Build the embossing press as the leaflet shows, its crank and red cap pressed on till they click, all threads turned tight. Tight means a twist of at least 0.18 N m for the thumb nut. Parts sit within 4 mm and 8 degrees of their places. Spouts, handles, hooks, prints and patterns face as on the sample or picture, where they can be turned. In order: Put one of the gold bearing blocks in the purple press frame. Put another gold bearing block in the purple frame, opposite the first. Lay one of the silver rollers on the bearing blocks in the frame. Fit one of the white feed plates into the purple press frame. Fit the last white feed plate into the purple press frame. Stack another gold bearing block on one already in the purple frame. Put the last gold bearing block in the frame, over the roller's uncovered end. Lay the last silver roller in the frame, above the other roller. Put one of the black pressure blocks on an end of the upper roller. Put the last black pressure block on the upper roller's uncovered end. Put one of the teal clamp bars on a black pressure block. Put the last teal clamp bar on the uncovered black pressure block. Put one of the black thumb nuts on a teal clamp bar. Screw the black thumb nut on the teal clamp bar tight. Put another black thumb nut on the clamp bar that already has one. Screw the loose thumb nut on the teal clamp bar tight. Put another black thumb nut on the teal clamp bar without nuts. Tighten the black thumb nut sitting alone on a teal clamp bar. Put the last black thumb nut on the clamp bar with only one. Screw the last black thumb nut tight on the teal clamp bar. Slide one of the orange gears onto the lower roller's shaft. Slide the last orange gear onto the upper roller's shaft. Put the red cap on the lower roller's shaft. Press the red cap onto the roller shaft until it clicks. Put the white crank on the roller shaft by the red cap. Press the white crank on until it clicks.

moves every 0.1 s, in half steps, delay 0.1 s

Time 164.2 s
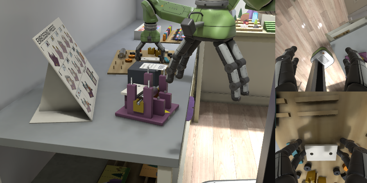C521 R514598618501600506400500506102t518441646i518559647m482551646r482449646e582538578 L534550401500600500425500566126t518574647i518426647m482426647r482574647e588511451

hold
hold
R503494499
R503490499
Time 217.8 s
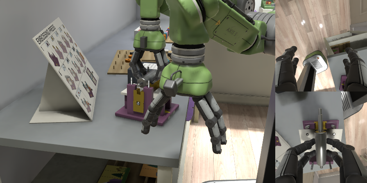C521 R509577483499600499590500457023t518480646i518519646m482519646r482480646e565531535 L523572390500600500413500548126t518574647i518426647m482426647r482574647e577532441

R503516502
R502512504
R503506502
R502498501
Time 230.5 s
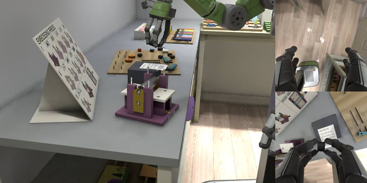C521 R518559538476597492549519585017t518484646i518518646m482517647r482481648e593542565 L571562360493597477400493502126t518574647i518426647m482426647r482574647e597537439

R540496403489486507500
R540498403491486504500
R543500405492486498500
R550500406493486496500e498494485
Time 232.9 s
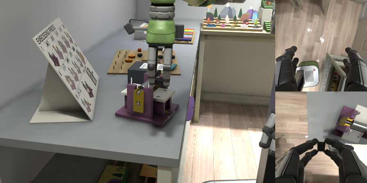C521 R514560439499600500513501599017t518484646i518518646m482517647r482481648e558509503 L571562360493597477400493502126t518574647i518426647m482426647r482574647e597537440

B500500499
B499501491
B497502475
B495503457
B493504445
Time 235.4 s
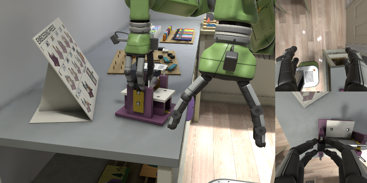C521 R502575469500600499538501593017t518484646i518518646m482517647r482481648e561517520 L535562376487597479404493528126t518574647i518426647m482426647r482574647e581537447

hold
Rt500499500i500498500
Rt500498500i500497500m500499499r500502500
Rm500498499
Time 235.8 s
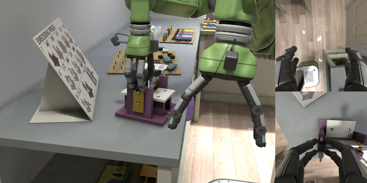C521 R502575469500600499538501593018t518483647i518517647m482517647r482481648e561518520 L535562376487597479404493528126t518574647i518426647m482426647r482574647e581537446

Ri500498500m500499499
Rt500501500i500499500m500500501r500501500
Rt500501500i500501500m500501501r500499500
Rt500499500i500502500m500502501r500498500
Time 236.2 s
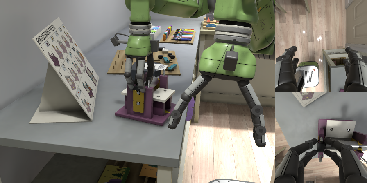C521 R502575469500600499538501593019t518483647i518518647m482517647r482480649e561518520 L535562376487597479404493528126t518574647i518426647m482426647r482574647e581537446

Rt500498500i500503500m500503500r500498500
Rt500497500i500504500m500504500r500497500
Rt500496500i500504500m500506500r500496499
Rm500507501
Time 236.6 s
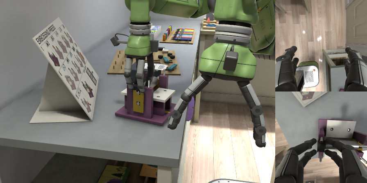C521 R502575469500600499538501593026t518479647i518521647m482518646r482477648e561518520 L535562376487597479404493528126t518574647i518426647m482426647r482574647e581537446

Rm500507501
hold
Rm500505501
hold
hold
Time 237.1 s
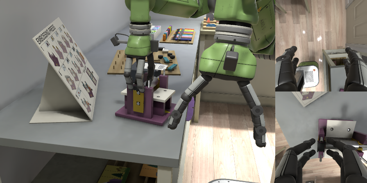C521 R502575469500600499538501593029t518478647i518523647m482523647r482475648e561518520 L535562376487597479404493528126t518574647i518426647m482426647r482574647e581537447

R502486504t500498500i500502500m500506501r500498500
R501468505r500499500
R503450514m500501500r500500499
R506442529500504500500m500497499r500501499
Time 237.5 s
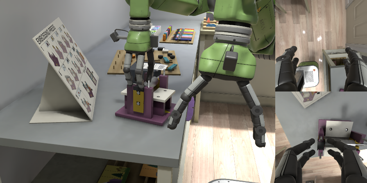C521 R502568471499600499538501593033t518476647i518524647m482527647r482475647e561516520 L535562376487597479404493528126t518574647i518426647m482426647r482574647e581537447

R510452557500512500500
R512470584500516500500
R512484601501518498500
R511488605501520498500
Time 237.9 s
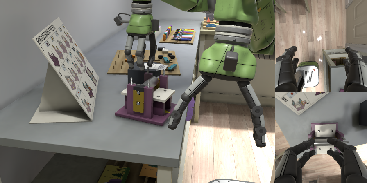C521 R503562489499600498549502587033t518476647i518524647m482525646r482475647e564521530 L535562376487597479404493528126t518574647i518426647m482426647r482574647e581537446

R511492605501520498500
R513494606501520498500
R512496608501520498500
R512498608501520498500
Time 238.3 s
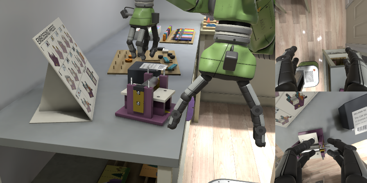C521 R505561509499600498560502580033t518476647i518524647m482525646r482475647e570524544 L535562376487597479404493528126t518574647i518426647m482426647r482574647e581537446

R512500608502520497500
R511502609504520498500
R510504607503520499500
R510506607501520498500
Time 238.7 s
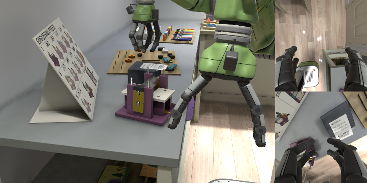C521 R507561532499600499571502570033t518476647i518524647m482525646r482475647e576526555 L535562376487597479404493528126t518574647i518426647m482426647r482574647e581537446

R510506607501520498500
R512508608503520499500
R512508608503520499500
R511508605501520498500e519492537 Le500502500
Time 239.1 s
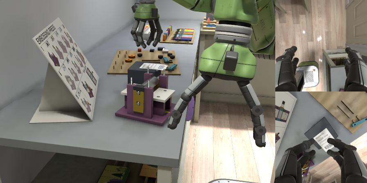C521 R509563555499600499581501558033t518476647i518524647m482525646r482475647e581527565 L535562376487597479404493528126t518574647i518426647m482426647r482574647e581537446

R511506605500520500500
R511506605502520501500
R511508605503520499500
R510506607501520498500
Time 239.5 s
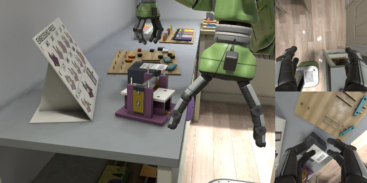C521 R511564578499600499589501545033t518476647i518524647m482525646r482475647e584527572 L535562376487597479404493528126t518574647i518426647m482426647r482574647e581537446

R510506607500520500500
R510506607502520501500
R511508605503520499500
R511508605503520499500
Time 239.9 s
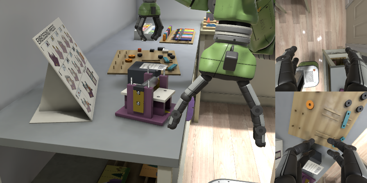C521 R512566601500600499595501531033t518476647i518524647m482525646r482475647e583527581 L535562376487597479404493528126t518574647i518426647m482426647r482574647e581537446

R511506605502520501500
R513506606502520501500
R511506605502518501500
R511508605500518500500
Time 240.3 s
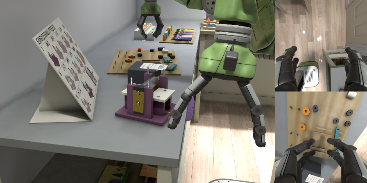C521 R515568627500600499599501515033t518476647i518524647m482525646r482475647e580527590 L535562376487597479404493528126t518574647i518426647m482426647r482574647e581537446

R511514602500520500500
R511520602502520501500
R510530599502520501500
R511538598502518501500
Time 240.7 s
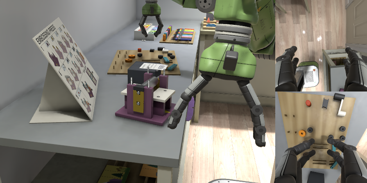C521 R517574649500600499600500500033t518476647i518524647m482525646r482475647e576527602 L535562376487597479404493528126t518574647i518426647m482426647r482574647e581537446

R510544595502518501500
R510546595503518502500
R509544590503518502500
R508540580502516501500
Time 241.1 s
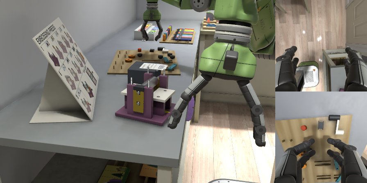C521 R518582668500600499599500488033t518476647i518524647m482525646r482475647e573527614 L535562376487597479404493528126t518574647i518426647m482426647r482574647e581537446

R505528557502510501500
R504518535503506502500
R501508514
hold
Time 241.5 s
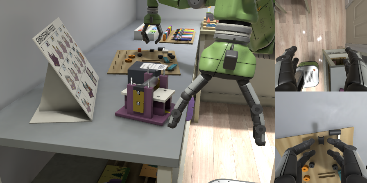C521 R519587677500600500598500482033t518476647i518524647m482525646r482475647e572525620 L535562377487597479404493528126t518574647i518426647m482426647r482574647e581537446

hold
hold
R501500498500506500500t500497500i500502499m500502500r500498500
R503500499501514503500i500503499m500503500r500497500
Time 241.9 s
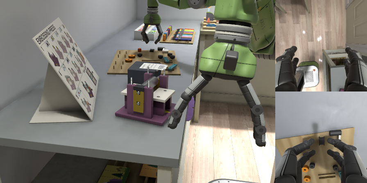C521 R519587677499600500598501479035t518474647i518525647m482525646r482475647e572525620 L535562376487597479404493528126t518574647i518426647m482426647r482574647e581537446

R501500498501524505500
R501502498500532507500
R500500500499536506500
R501502498499538506500
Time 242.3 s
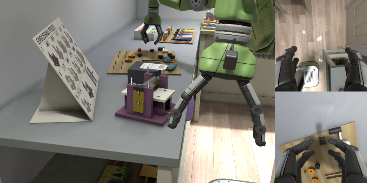C521 R518588677495600501591505460039t518473647i518527646m482527647r482473647e574528619 L535562376487597479404493528126t518574647i518426647m482426647r482574647e581537446

R498502499500538507500
R498502499499538509500
R500502500498538508500
R500502500498536508500
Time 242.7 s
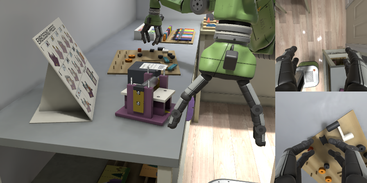C521 R518588677490599502575509435039t518473647i518527646m482527647r482473647e575532618 L535562376487597479404493528126t518574647i518426647m482426647r482574647e581537446

R498502499498536508500
R499502497496538507500
R499502497495538509500
R500502500495538509500
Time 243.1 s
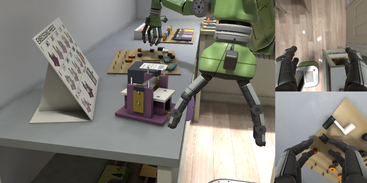C521 R517589676485599503553510416039t518473647i518527646m482527647r482473647e577535617 L535562376487597479404493528126t518574647i518426647m482426647r482574647e581537446

R500502500495538509500
R500502500495536509500
R500502500495536509500
R498500499495538509500
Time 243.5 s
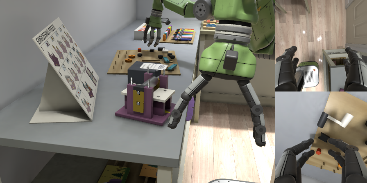C521 R516590677479598504523509403039t518473647i518527646m482527647r482473647e579538616 L535562376487597479404493528126t518574647i518426647m482426647r482574647e581537446

R501502498492536509500
R501502498492536509500
R500502500492536509500
R498504499492534509500
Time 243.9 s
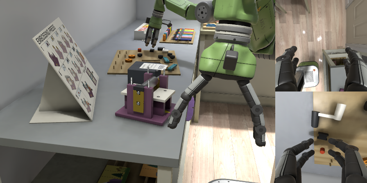C521 R516590677474597505498504400039t518473647i518527646m482527647r482473647e581541615 L535562376487597479404493528126t518574647i518426647m482426647r482574647e581537446

R498508499493528508500
R501514498495522504500
R501520498498512503500
R500524500499504502500
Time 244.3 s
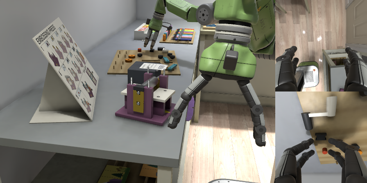C521 R515594676471596506482500402039t518473647i518527646m482527647r482473647e582543614 L535562376487597479404493528126t518574647i518426647m482426647r482574647e581537446

R502520501
R503512499
R503506499
hold
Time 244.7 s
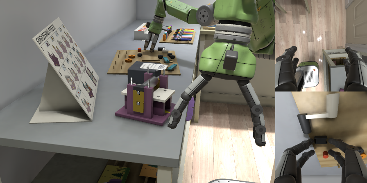C521 R515597677471596505481500402038t518473647i518527646m482527647r482473647e582544614 L535562377487597479404493528126t518574647i518426647m482426647r482574647e581537446

hold
Rt500506500i500496501m500502500r500498500
Rt500506501i500497501
Rt500504501i500497501
Rt500501501i500497501
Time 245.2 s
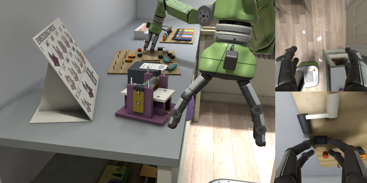C521 R515597676471596505481500402031t518478648i518525647m482529647r482471647e582544614 L535562376487597479404493528126t518574647i518426647m482426647r482574647e581537446

Ri500497501
Ri500496501
Rt500501500i500495500
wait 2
R503502495
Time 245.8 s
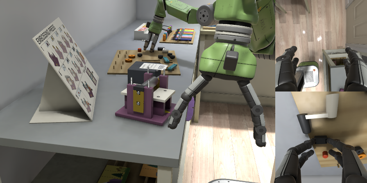C521 R515597676471596505481500402027t518479648i518522648m482529647r482471647e582544614 L535562376487597479404493528126t518574647i518426647m482426647r482574647e581537446

R506500490i500498500
R507500488
R507500488
R505500491t500502501i500498500
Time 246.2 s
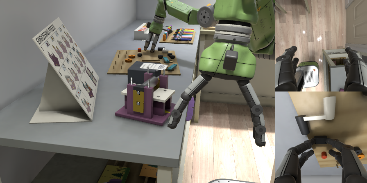C521 R516597675471596505481500402025t518479648i518519648m482529647r482471647e583546612 L535562376487597479404493528126t518574647i518426647m482426647r482574647e581537446

hold
R501500498t500502500i500497500
Ri500496500
Rt500498500i500503501
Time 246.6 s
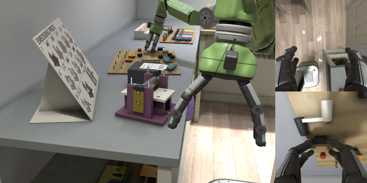C521 R516597674471596505481500402024t518479649i518519648m482529647r482471647e584546612 L535562376487597479404493528126t518574647i518426647m482426647r482574647e581537446

Rt500492500i500505500
Rt500493499i500503499
Rt500494499i500503499
Rt500493499i500504499
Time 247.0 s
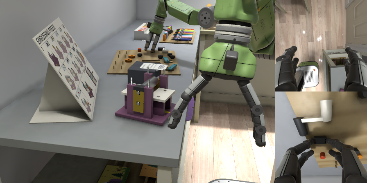C521 R516597674472596505481500402032t518473648i518521648m482529647r482471647e584546612 L535562376487597479404493528126t518574647i518426647m482426647r482574647e581537446

Rt500491500i500505500
Rt500489500i500507501
Rt500488500i500507501
Rt500497501i500507501
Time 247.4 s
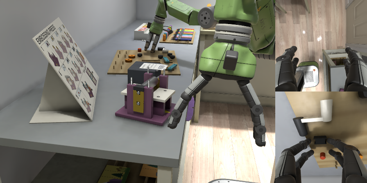C521 R516597674471596505481500402047t518462648i518525647m482529647r482471647e584546612 L535562376487597479404493528126t518574647i518426647m482426647r482574647e581537446

Rt500504501i500506501
Ri500504501
Rt500505500i500501501
Rt500504500i500498501
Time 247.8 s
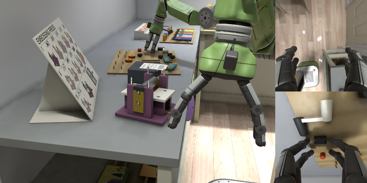C521 R516597674471596505481500402050t518464649i518530648m482529647r482471647e584546612 L535562376487597479404493528126t518574647i518426647m482426647r482574647e581537446

Rt500502500i500497501e498514503
R500494500i500496501
R500488500i500495500
R502480501503494499500
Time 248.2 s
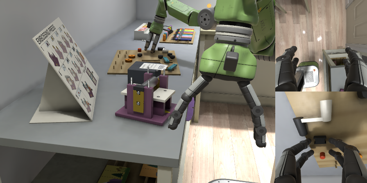C521 R516596674471596505481500402045t518466649i518527649m482529647r482471647e583547612 L535562376487597479404493528126t518574647i518426647m482426647r482574647e581538446

R504478500504486498500t500502499i500498500
R503480499506478494500t500503498
R504486498507470492500t500503498
R503490499508464491500t500502499
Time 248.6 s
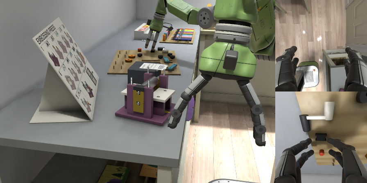C521 R517592674474596505494504400040t518468647i518524649m482529647r482471647e582545613 L535562376487597479404493528126t518574647i518426647m482426647r482574647e581538446

R504494500508462491500
R504494500508462491500t500501500
R505494499507464492500
R505492499507464492500
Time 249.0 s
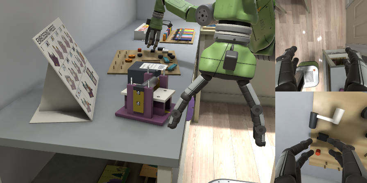C521 R517591674479598504526509404038t518470647i518524649m482529647r482471647e580543614 L535562377487597479404493528126t518574647i518426647m482426647r482574647e581538446

R505494499505462491500
R503494499505462491500
R503494499505462491500
R504494498505462491500
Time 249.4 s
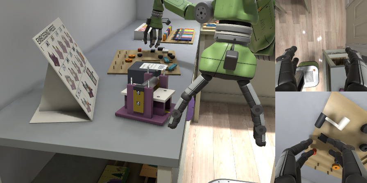C521 R518590674484599503550511414038t518470647i518524649m482529647r482471647e578540615 L535562376487597479404493528126t518574647i518426647m482426647r482574647e581538446

R504492498505462491500
R504494500502464492500
R504494500502464492500
R505494499502462492500
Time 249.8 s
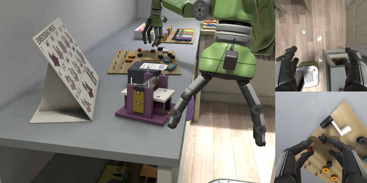C521 R519589674490599502573509432038t518470647i518524649m482529647r482471647e577536616 L535562376487597479404493528126t518574647i518426647m482426647r482574647e581538446

R504494498502462492500
R504494500501462494500
R504492500501462494500
R505494499500462493500
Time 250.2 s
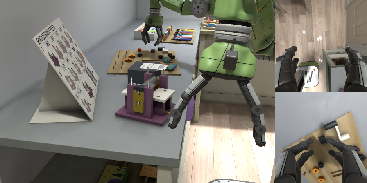C521 R519588673496600501591505459038t518470647i518524649m482529647r482471647e575533617 L535562376487597479404493528126t518574647i518426647m482426647r482574647e581538446

R504494498500464493500
R503494499499472495500
R503496499500482496500
R503498499501490498500
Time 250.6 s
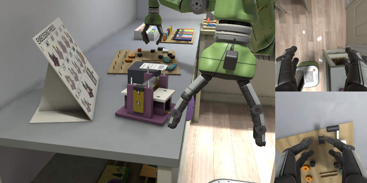C521 R520587673500600500598500479038t518470647i518524649m482529647r482471647e573530618 L535562376487597479404493528126t518574647i518426647m482426647r482574647e581538446

hold
hold
R503506499t500505500i500500498m500496500r500505500
R503516499m500495500
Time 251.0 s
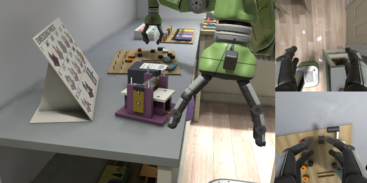C521 R520587673500600501598500482038t518470647i518524649m482529647r482471647e573530617 L535562376487597479404493528126t518574647i518426647m482426647r482574647e581538446

R502528501500498500500t500501500i500499498m500499500r500501500
R502534501t500504499i500494498m500494499r500506499
R503536499499500502500t500502500i500501500m500498500r500501500
R503532499t500502500i500502500
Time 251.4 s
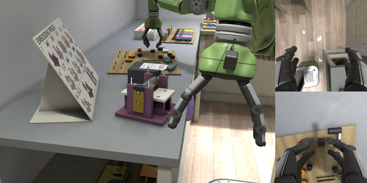C521 R520594673500600500598500483030t518475646i518521646m482524646r482476646e574533618 L535562376487597479404493528126t518574647i518426647m482426647r482574647e581538446

R503522499500500500500
R503514499
hold
hold
